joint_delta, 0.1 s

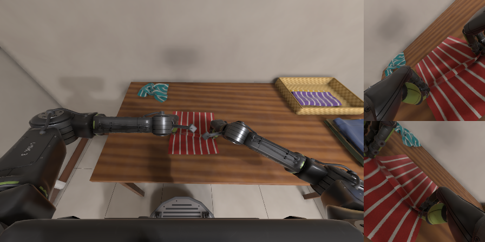R joints 33 45 -57 117 20 -69 55, 455 -159 777, 4 1 -100, 99 14 4, 0, tips 15 38 125, 22 51 126, 4 51 125, -13 47 122, -28 49 109. L joints 70 29 -95 112 30 -77 84, 457 36 811, 1 0 -100, -99 14 -1, 0, tips 13 -39 124, 20 -45 124, 3 -49 126, -13 -47 121, -28 -49 109. Torso joints 392. Base. Head 0 52. Camera 98 -1 1354, 62 0 -79, 0 -100 0

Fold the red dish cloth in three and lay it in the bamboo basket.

R499500500499499501500500t502523491i499488495m500496497r500500500l500500500 Lt504482493i499505498m501506497r500500500l500499500 B500500500 E501500
